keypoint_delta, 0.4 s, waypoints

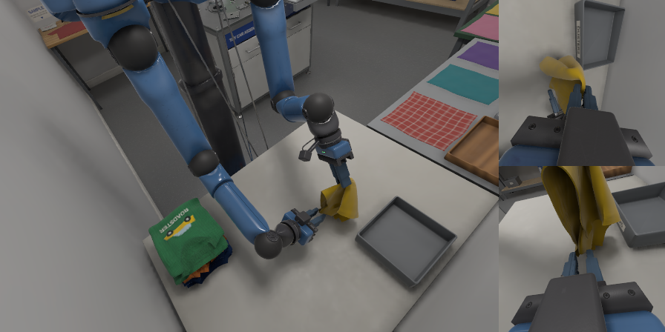R 103 736 351, 69 47 55, 62 0 -79, 19. L 172 601 385, 28 83 -49, 35 -56 -75, 8. Base. Camera 796, -13 78 61, 99 16 0

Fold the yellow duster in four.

R500500501503501494496501504 L500500500498502503501497496 B500500500
